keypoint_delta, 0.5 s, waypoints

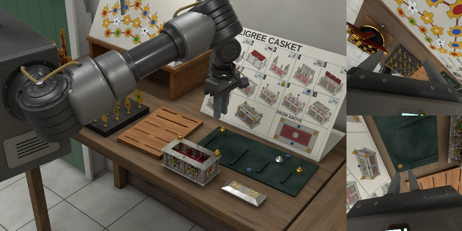R 144 703 1166, 0 100 0, -67 0 -74, 22. L -222 501 1484, 0 100 0, 98 0 -20, 110. Base. Camera 788, 0 52 85, 100 -1 0

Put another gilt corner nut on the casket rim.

R512553511498499501504499497 L500500500 B500500500
